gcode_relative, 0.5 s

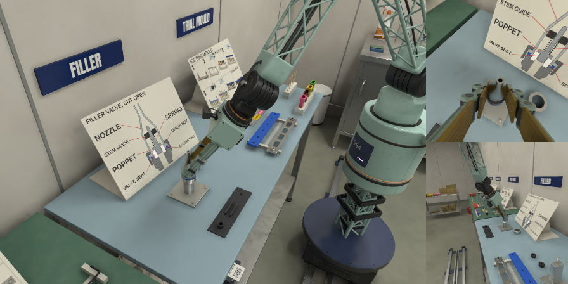R 927 149 122, 51 -18 -84, -32 -95 0, 37. Base. Camera 1046 891 751, -20 -79 -58, -97 22 4

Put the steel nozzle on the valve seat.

G91 G1 X0.6 Y0.1 Z0.2 A0.0 B0.0 C0.0 S52.3
